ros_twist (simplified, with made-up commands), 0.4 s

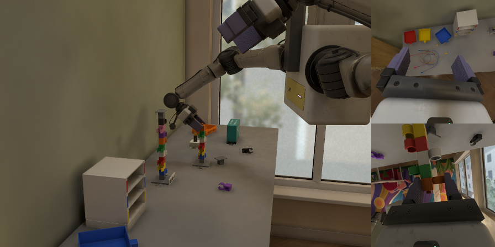R 371 -516 178, -75 17 -64, -22 -97 0, 47. L 325 387 607, 76 -16 -63, -40 -88 -26, 94. Base. Camera 419 1217 643, 1 -97 -25, -100 -1 0

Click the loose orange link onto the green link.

right_twist: {linear: {x: -0.001, y: 0.001, z: 0.001}, angular: {x: 0.01, y: 0.02, z: -0.01}}
right_gripper: {position: 0.039}
left_twist: {linear: {x: 0.000, y: 0.000, z: 0.000}, angular: {x: 0.00, y: 0.00, z: 0.00}}
left_gripper: {position: 0.094}
cmd_vel: {linear: {x: 0.000, y: 0.000}, angular: {z: 0.000}}
